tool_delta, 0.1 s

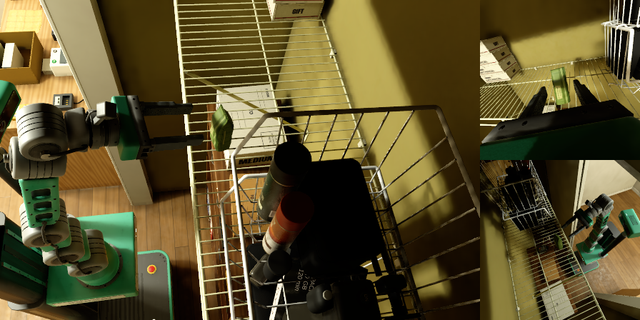R -41 655 415, 90 31 31, 33 0 -95, 63. Camera 2413, 8 89 46, 100 -8 0

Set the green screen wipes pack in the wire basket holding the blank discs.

R502500507500501500500
